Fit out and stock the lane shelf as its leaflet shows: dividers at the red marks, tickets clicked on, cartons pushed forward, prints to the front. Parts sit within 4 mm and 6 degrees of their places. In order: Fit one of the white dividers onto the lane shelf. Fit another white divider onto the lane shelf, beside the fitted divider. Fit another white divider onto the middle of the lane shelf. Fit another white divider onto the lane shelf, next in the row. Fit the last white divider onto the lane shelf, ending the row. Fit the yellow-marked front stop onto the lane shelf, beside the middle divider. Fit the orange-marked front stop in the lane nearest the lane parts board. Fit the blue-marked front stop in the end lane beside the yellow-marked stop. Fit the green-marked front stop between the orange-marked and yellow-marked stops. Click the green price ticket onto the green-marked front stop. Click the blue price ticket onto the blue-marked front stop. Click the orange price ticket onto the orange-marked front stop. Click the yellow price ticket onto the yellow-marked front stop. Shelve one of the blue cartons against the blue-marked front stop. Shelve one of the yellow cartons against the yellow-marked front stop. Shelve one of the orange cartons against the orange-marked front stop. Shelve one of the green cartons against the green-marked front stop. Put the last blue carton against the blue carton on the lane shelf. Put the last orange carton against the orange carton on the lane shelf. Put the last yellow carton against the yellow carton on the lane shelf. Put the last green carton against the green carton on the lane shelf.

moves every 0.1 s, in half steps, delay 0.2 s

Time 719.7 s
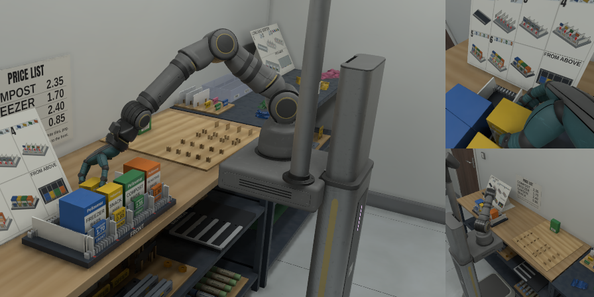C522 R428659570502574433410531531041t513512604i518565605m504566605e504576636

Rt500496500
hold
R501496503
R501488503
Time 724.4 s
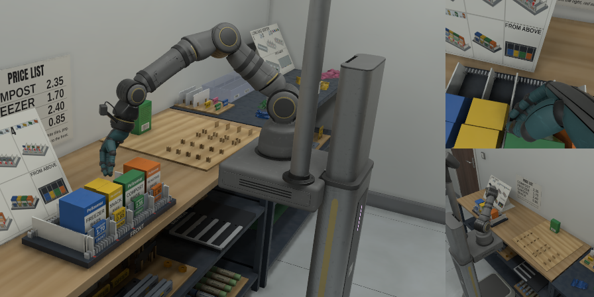C522 R437655579512572432444562555005t513530604i518548606m504549605e505574641

R504564502
R503552499
R502532496
R499518493
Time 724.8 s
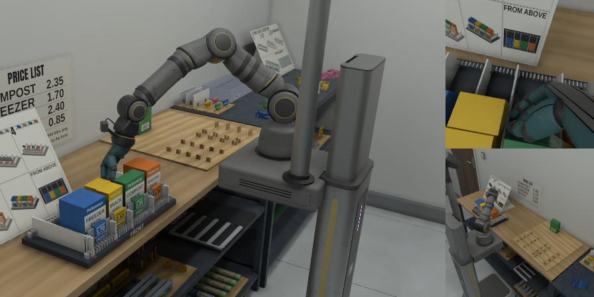C522 R437666578512572432444562555005t513530604i518548606m504549605e502578639

R495506491
R495502491
R496500494
hold
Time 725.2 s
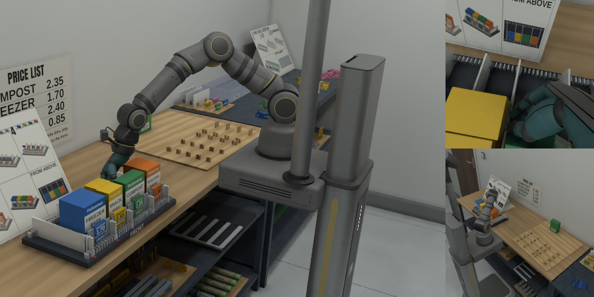C522 R437669577512572432444561555005t513530604i518548606m504549605e501580638

hold
hold
hold
R502490510
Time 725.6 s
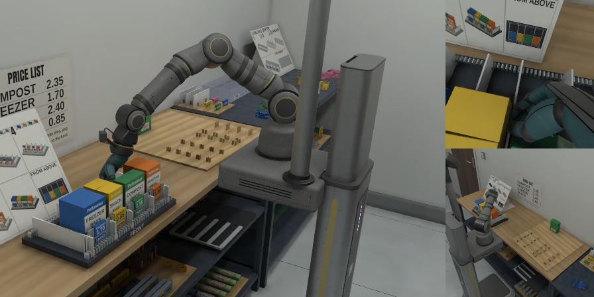C522 R436669576512572432444561555005t513530604i518548606m504549605e501580637

R504478515
R504454517
R502430512e520472519
R501414509e524468519
R499408506e526468516
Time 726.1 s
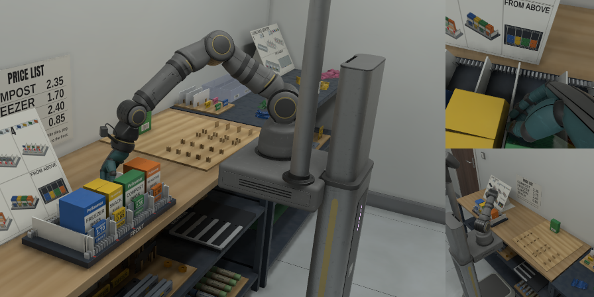C522 R437664578512572432444561555005t513530604i518548606m504549605e503577639

R500416504e523472512
R500430504
R499454502
hold
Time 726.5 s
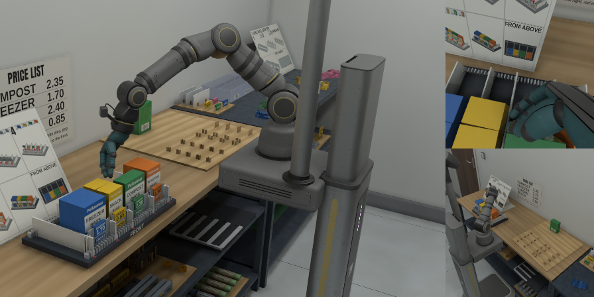C522 R437651579511572432444561556005t513530604i518548606m504549605e507572642

hold
hold
hold
R501498503
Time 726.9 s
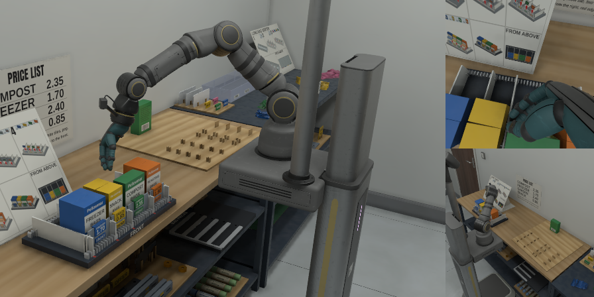C522 R436648579512572432444561555005t513530604i518548606m504549605e507572642

R500496504t500497500i500503499m500502500
R493492517497498501500t500492500i500508499m500508500
R481486533t500487500i500513500m500513500
R465478561495494502500t500483500i500517500m500517500
R451470588492492503500t500484500i500516500m500516500
R438466615489488506500
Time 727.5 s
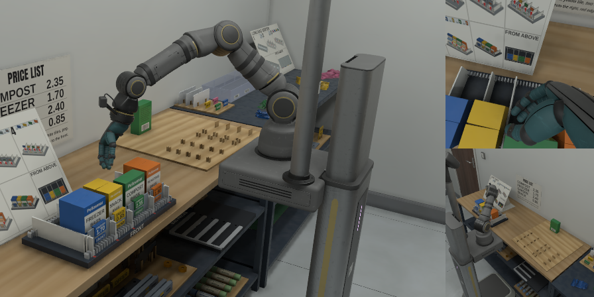C522 R435647581512572431443562554024t513521605i518558605m504558605e507572644

R431466631487488510500
R429474646489488515500
R431480651491488520500
R436488655494490524500e502534581
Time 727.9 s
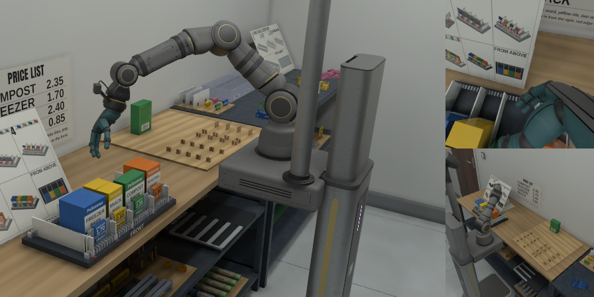C522 R426642598514568428438562548050t512508605i518571605m503571605e506574655

R440492659495492526500
R446496662499492528500
R452498662503494529500
R460500664508496532500
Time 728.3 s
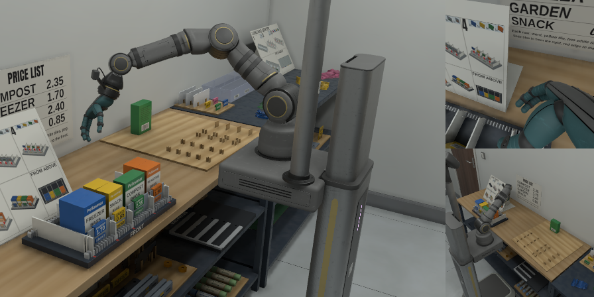C522 R415640622510567427428556542051t512508605i518571605m503571605e507580667

R467502664510496533500
R473506665514498532500
R478508667518498534500
R485512666521500533500
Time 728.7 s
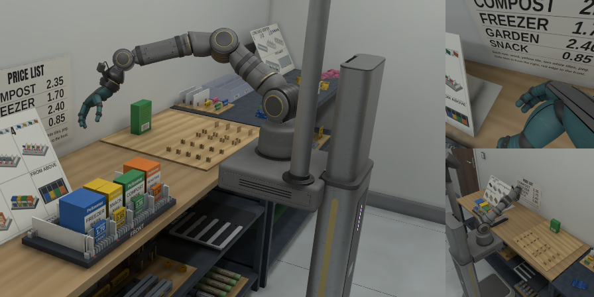C522 R409640647500571429419541541051t513508605i518571605m503571605e509584677

R492514666524500530500
R499516665527502529500
R503522665529502528500e530538552
R510526663532502527500
